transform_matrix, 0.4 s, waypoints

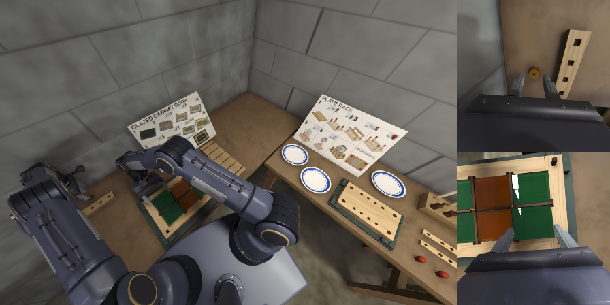R 422 144 44, -44 -13 -89, -29 96 0, 84. L 615 478 25, 0 0 -100, -96 -29 0, 39. Base. Camera 39 -31 768, 52 -27 -81, -46 -89 0
right matrix: -0.849 -0.292 -0.441 0.422 -0.259 0.956 -0.134 0.144 0.461 0.000 -0.888 0.044; gripper: 0.084
left matrix: 0.295 -0.956 -0.001 0.615 -0.956 -0.295 0.001 0.478 -0.001 0.001 -1.000 0.025; gripper: 0.039
base: 0.000 0.000 0.000

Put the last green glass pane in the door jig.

right matrix: -0.849 -0.292 -0.440 0.422 -0.260 0.956 -0.134 0.144 0.459 0.000 -0.888 0.036; gripper: 0.080
left matrix: 0.293 -0.956 0.002 0.615 -0.956 -0.293 0.001 0.478 -0.001 -0.002 -1.000 0.024
base: 0.000 0.000 -0.001
